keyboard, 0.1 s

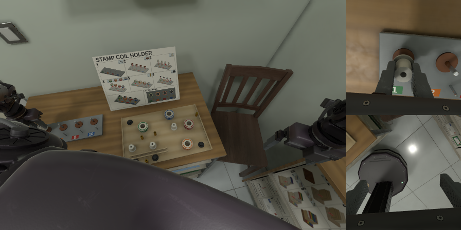R 345 432 134, 0 100 0, 93 0 -38, 110. L -672 665 343, 0 100 0, 97 0 23, 24. Base. Head 22 58. Camera 725, 0 85 53, 100 0 0

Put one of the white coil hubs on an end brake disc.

L> f2 x24
